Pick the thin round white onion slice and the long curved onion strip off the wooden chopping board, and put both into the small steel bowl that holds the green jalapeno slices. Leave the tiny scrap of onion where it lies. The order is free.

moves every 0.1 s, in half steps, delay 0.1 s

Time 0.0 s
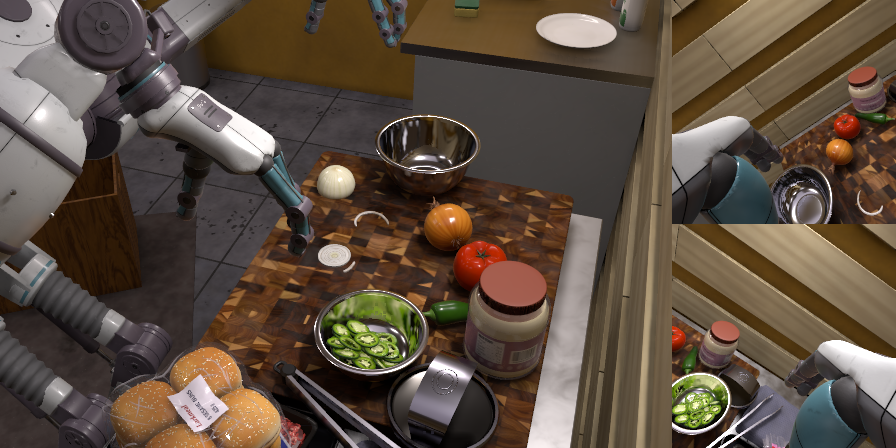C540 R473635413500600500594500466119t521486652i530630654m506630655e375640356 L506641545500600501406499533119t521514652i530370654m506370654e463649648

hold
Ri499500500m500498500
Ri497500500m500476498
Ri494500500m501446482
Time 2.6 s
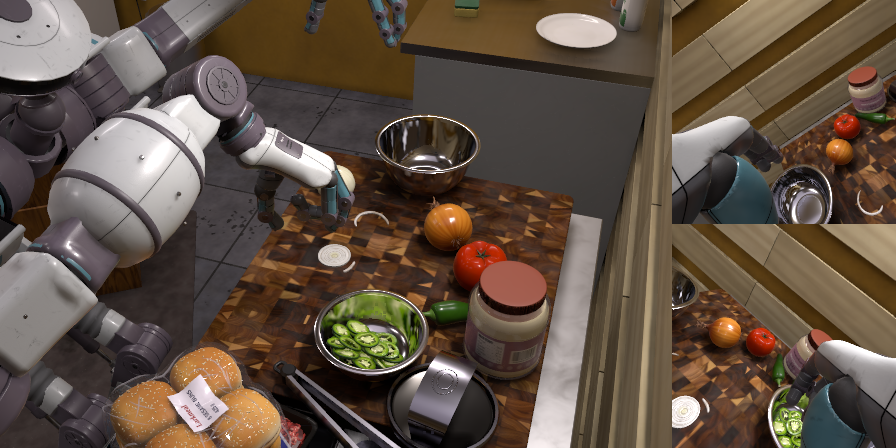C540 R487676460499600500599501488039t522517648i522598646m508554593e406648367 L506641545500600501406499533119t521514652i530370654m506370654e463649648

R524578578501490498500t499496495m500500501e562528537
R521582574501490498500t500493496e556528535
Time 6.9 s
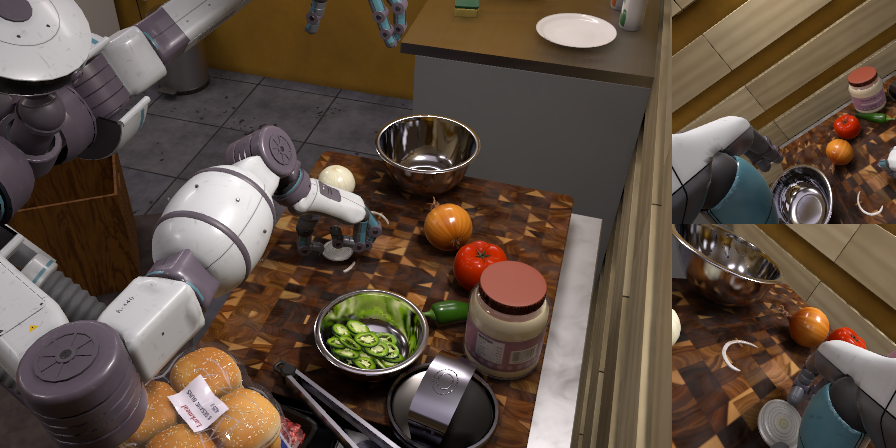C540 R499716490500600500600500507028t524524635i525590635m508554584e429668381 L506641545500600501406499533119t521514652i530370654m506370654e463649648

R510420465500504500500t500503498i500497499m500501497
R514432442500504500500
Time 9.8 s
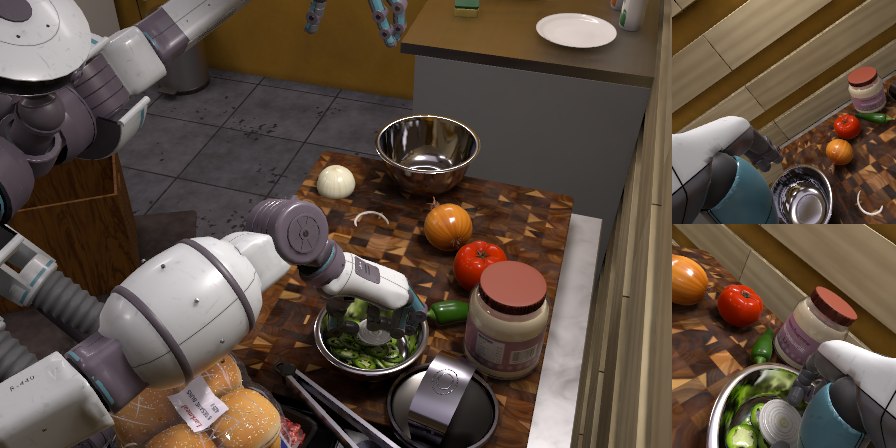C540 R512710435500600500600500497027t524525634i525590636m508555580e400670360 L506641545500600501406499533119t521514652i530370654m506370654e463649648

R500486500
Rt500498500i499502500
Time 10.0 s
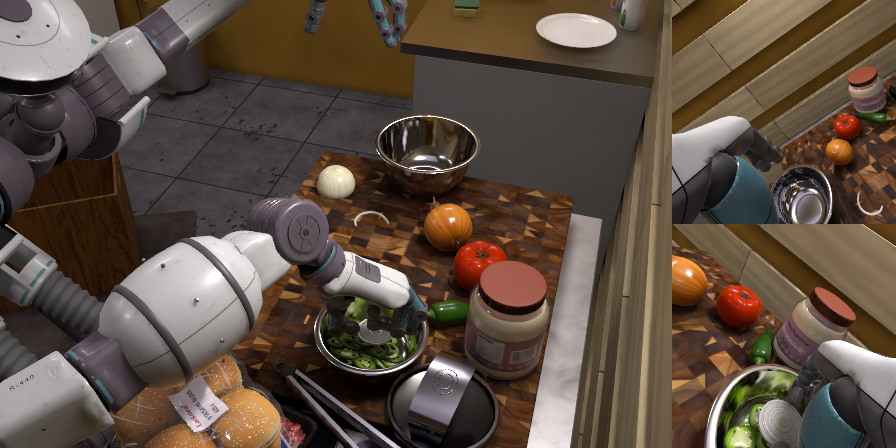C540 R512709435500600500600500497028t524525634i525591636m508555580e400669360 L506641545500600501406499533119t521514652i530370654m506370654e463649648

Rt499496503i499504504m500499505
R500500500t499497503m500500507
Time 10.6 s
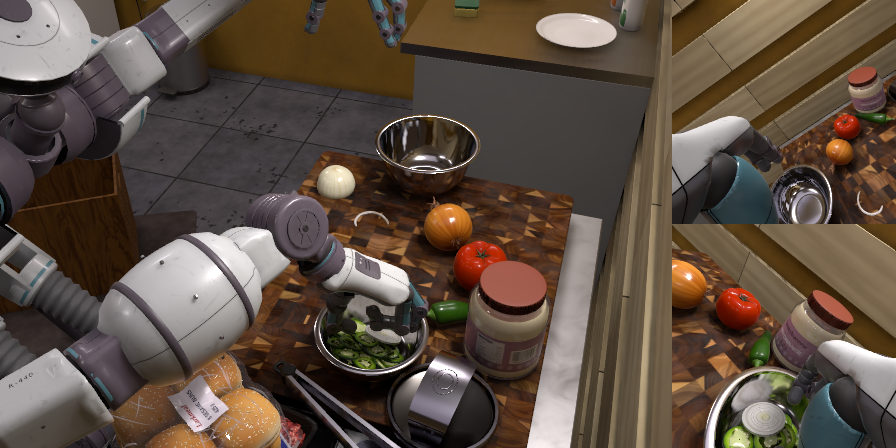C540 R512707435500600500600500497032t524522636i524594639m508555590e400669360 L506641545500600501406499533119t521514652i530370654m506370654e463649648

R499456519500502500500t500510499i501490499
R500448539500504500500i501495500
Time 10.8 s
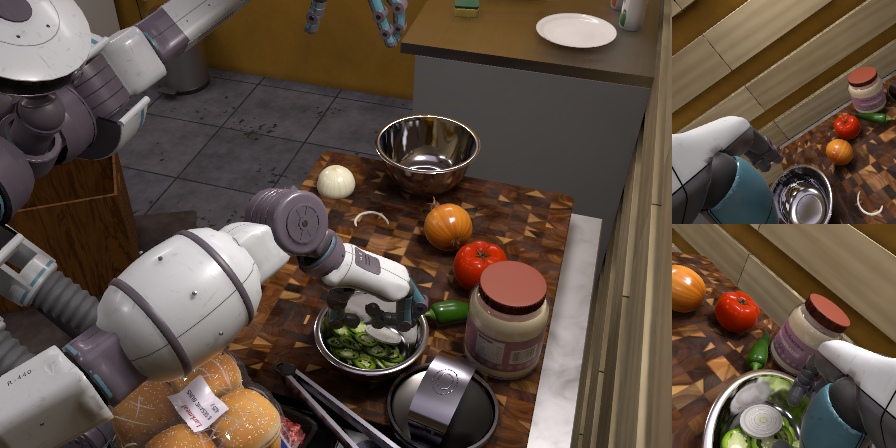C540 R512705435500600500600500497024t524528634i525589635m508554593e401668360 L506641545500600501406499533119t521514652i530370654m506370654e463649648

R497458567500504500500i500495500
R495474590499504502500t500502500i500498500e553470535
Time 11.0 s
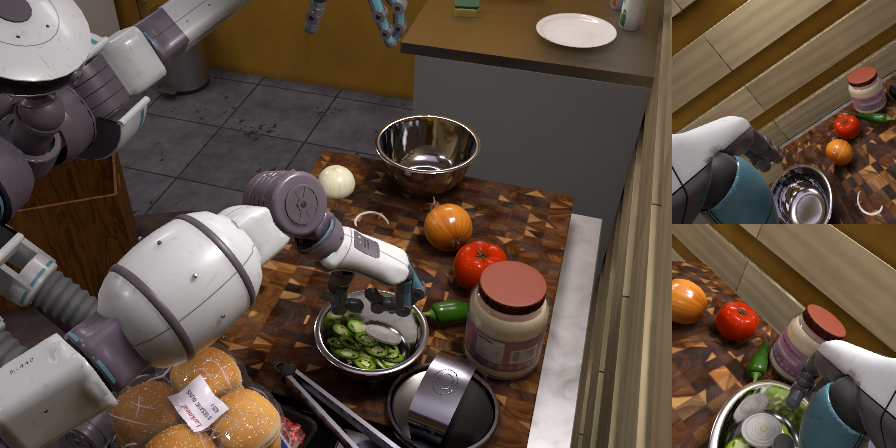C540 R512699439500600501600500496016t524533633i525584635m508554593e403665362 L506641545500600501406499533119t521514652i530370654m506370654e463649648

R495490601497504500500t500496499i500497499m500500499e561470543 Le499500502
R494500606t500497500i500499500m500500501e563478547
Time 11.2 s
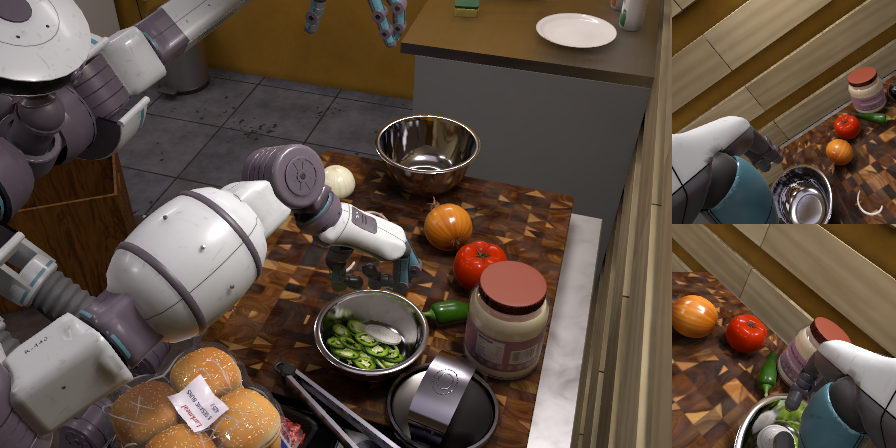C540 R511696448500600501600500494014t524535633i526582635m508554593e408662365 L506641545500600501406500533119t521514652i530370654m506370654e463649648

R494500606500504500500t500501500i500497500e561478548
R492506605m500500501
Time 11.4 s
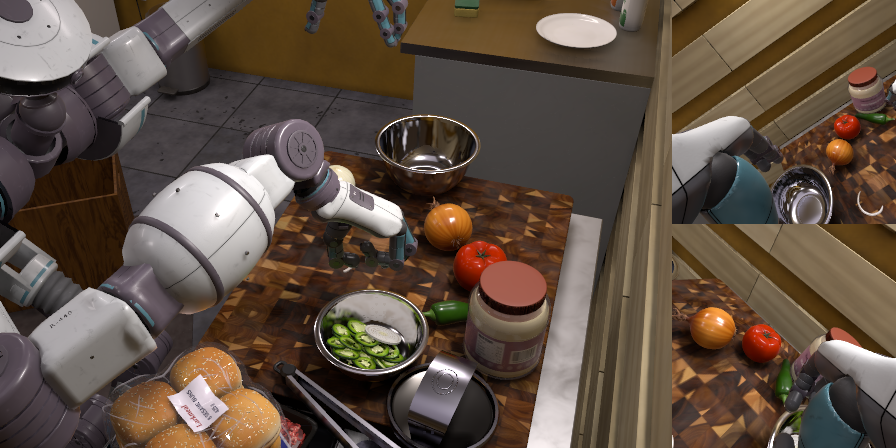C540 R511695459500600500600500493016t524532633i526581635m508554592e415659370 L506641545500600501406499533119t521514652i530370654m506370654e463649648

R495504604500504500500t500504500
R495504604500504500500t500501500i500498500m500500499
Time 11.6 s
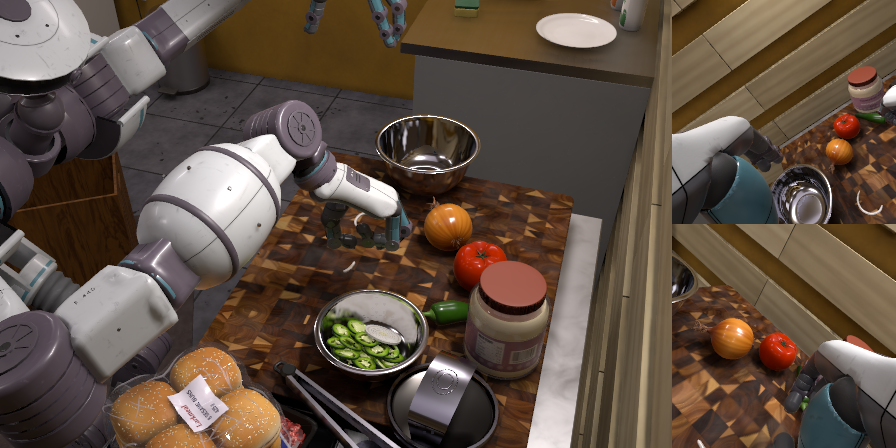C540 R510696470500600500600500491013t524534633i526580635m508554593e422657376 L506641545500600501406499533119t521514652i530370654m506370654e463649648

R495504604500504500500t500502499i500497499m500500496
R493506603500504500500t500501500i500501500m500500499
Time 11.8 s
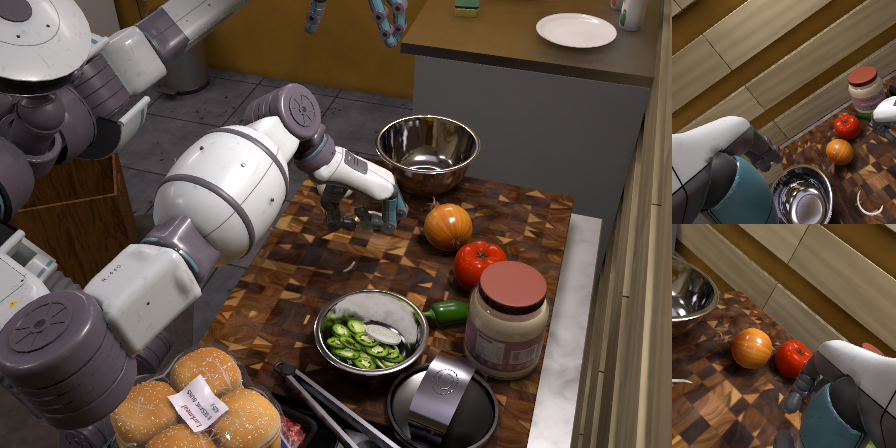C540 R510697482500600500599500490011t524536633i526579635m508554593e429656383 L506641545500600501406499533119t521514652i530370654m506370654e463649648

R493520600t500501500m500500501
R495536594500502500500
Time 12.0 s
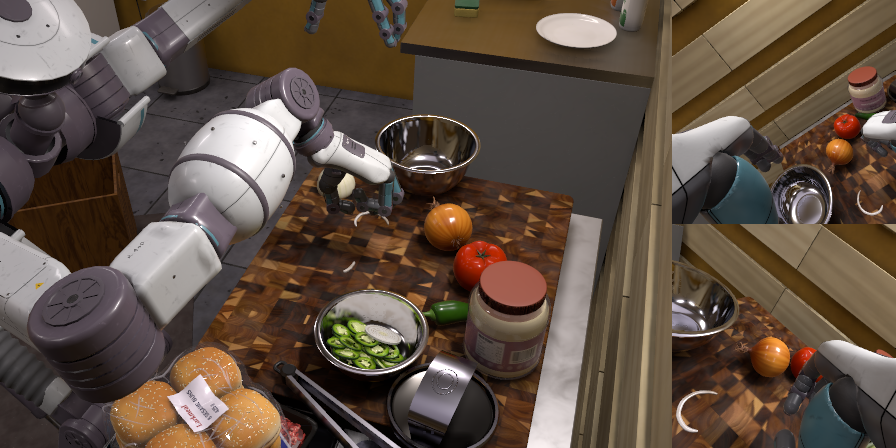C540 R509697493500600500599500488009t524536633i526578635m508554591e436655391 L506641545500600501406499533119t521514652i530370654m506370654e463649648

R497558581500504500500
R496572565501504498500
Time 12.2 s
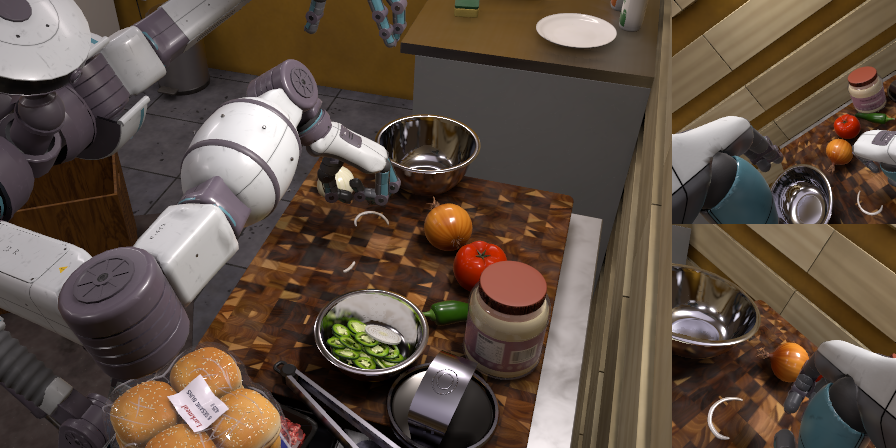C540 R508700500500600500599500488010t524537633i526579635m508554592e441655398 L506641546500600501406499533119t521514652i530370654m506370654e463649648

R496572544501504498500e527530534
R498560528e519522525
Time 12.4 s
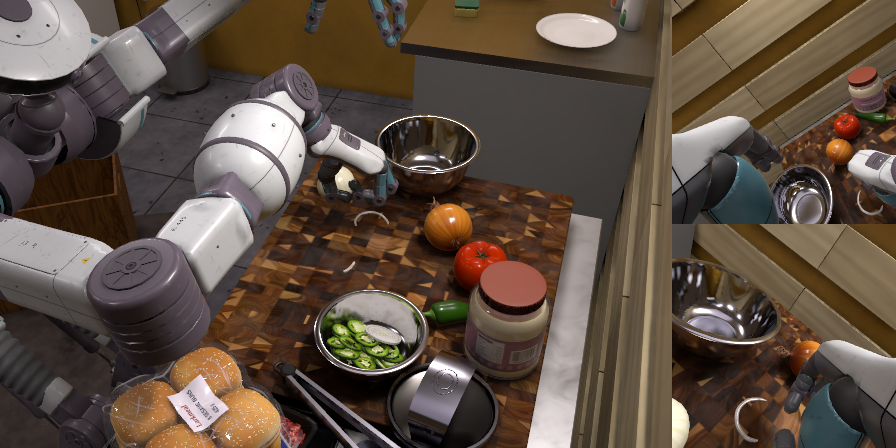C540 R508708510500600500599500486010t524537633i526580635m508554593e446658404 L506641546500600501406499533119t521514652i530370654m506370654e463649648

R498542513500502500500
R499526509
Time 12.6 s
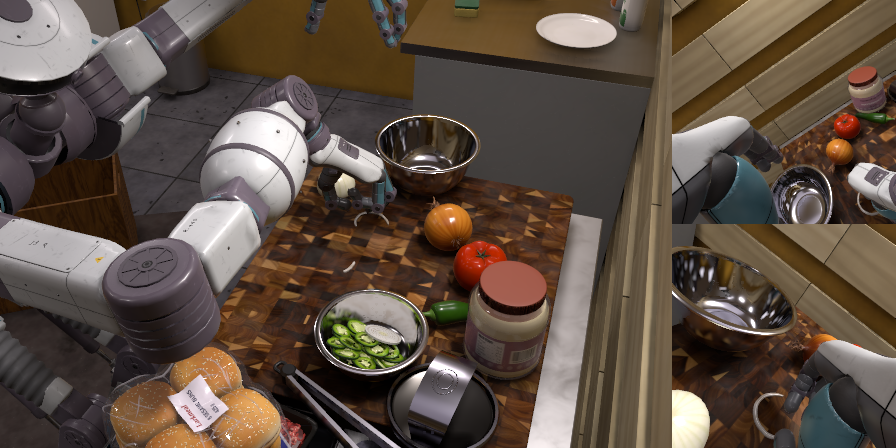C540 R508715513500600500599500484010t524537633i526580635m508554593e448661407 L506641545500600501406499533119t521514652i530370654m506370654e463649648

R500512503
R500504500
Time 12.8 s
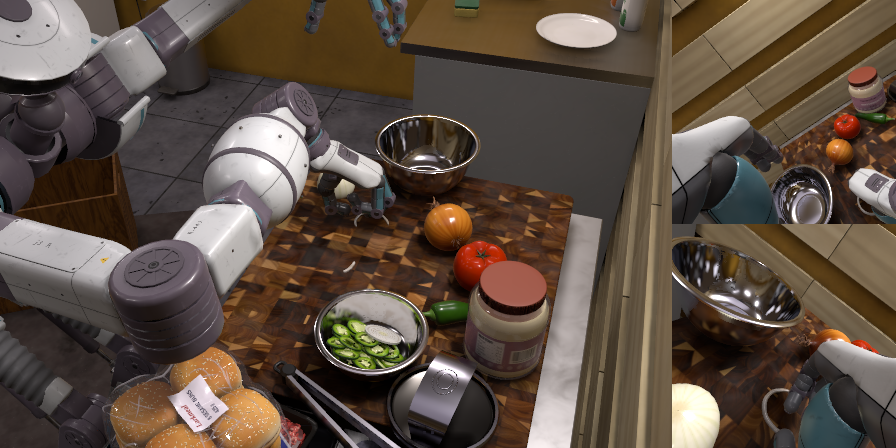C540 R508718514500600500599500484010t524537633i526580635m508554593e449662408 L506641545500600501406499533119t521514652i530370654m506370654e463649648

hold
hold
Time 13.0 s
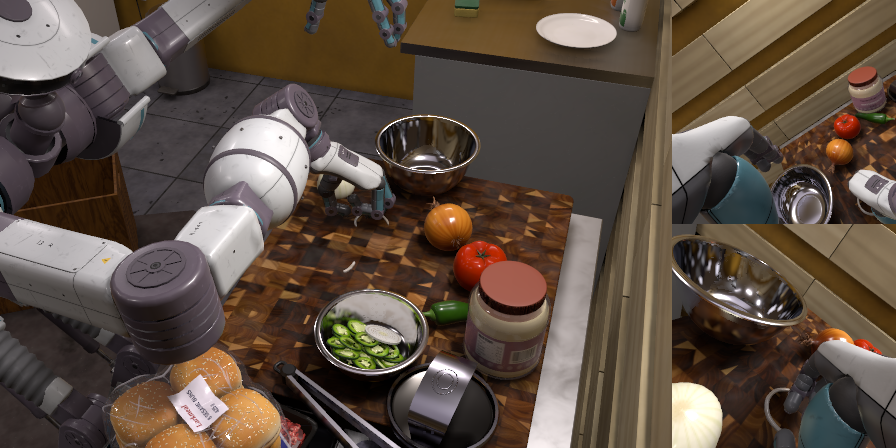C540 R508719514500600500599500484010t524537633i526580635m508554593e449662408 L506641545500600501406499533119t521514652i530370654m506370654e463649648

hold
R500504500
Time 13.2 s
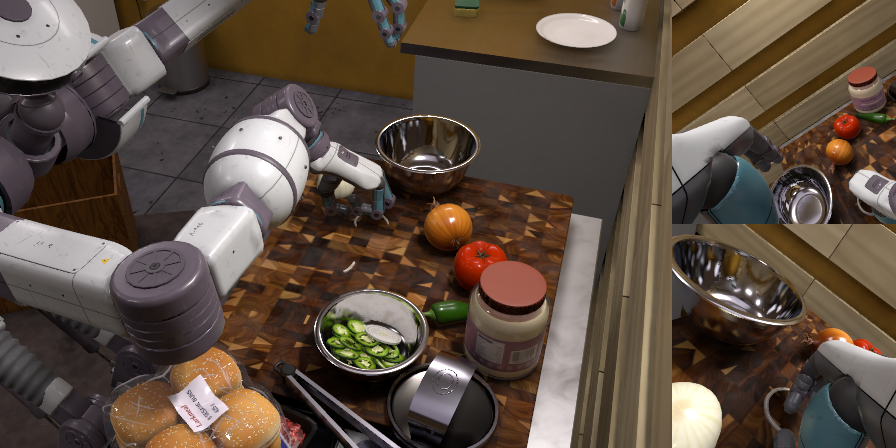C540 R507719514500600500599500484010t524537633i526580635m508554593e449662408 L506641545500600501406499533119t521514652i530370654m506370654e463649648

R500508500
R497510500
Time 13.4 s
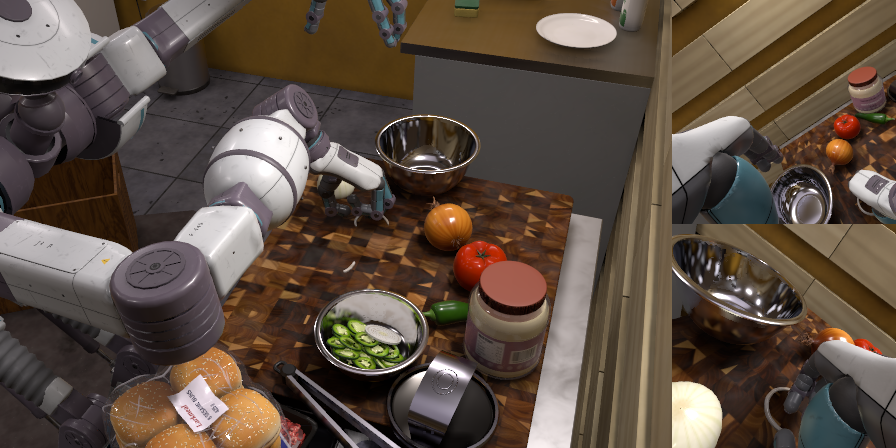C540 R507719514500600500599500484010t524537633i526580635m508554593e449663408 L506641545500600501406499533119t521514652i530370654m506370654e463649648

R497510500
R500510500
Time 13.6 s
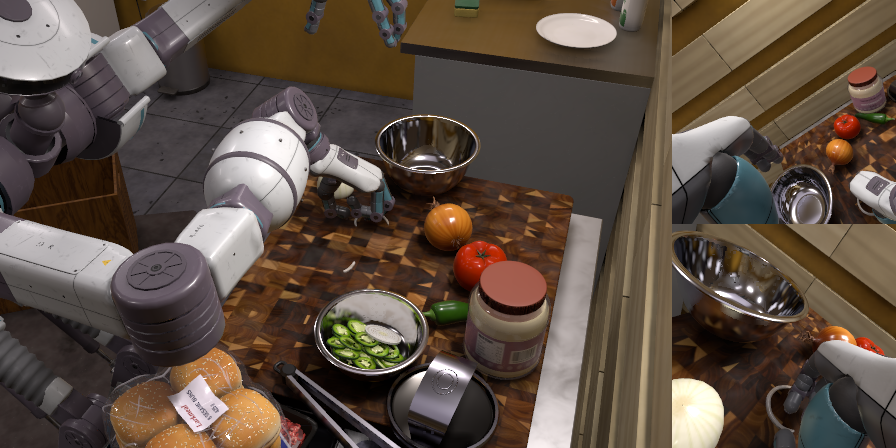C540 R507720514500600500599500484010t524537633i526580635m508554593e449663408 L506641545500600501406499533119t521514652i530370654m506370654e463649648

R500512500
R500512500
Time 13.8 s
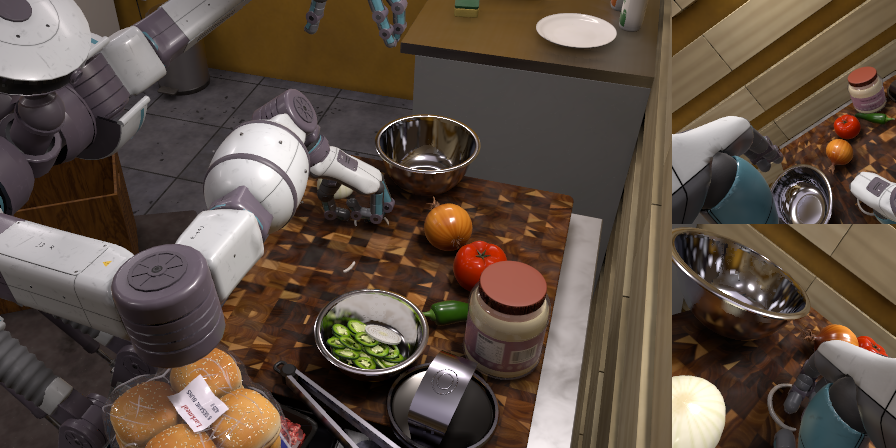C540 R507721514500600500599500484010t524537633i526580635m508554593e449664408 L506641545500600501406499533119t521514652i530370654m506370654e463649648

R500500500
Ri500500501
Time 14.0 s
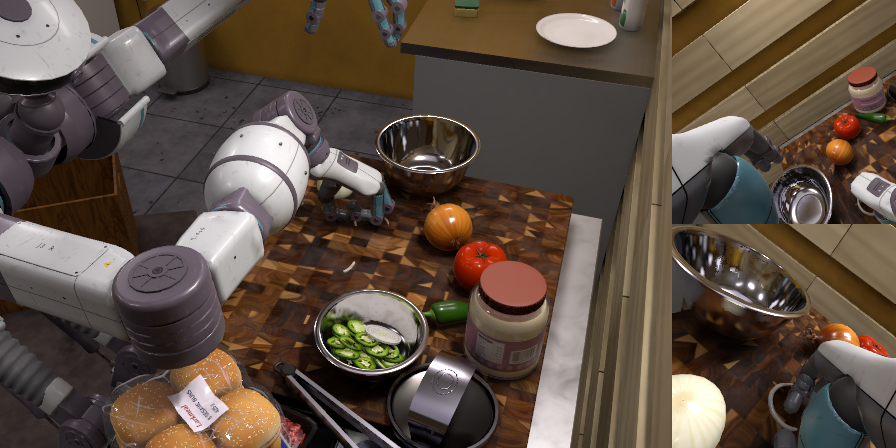C540 R507722514500600500599500484010t524537633i526579634m508554593e449664407 L506641545500600501406499533119t521514652i530370654m506370654e463649648

hold
hold
hold
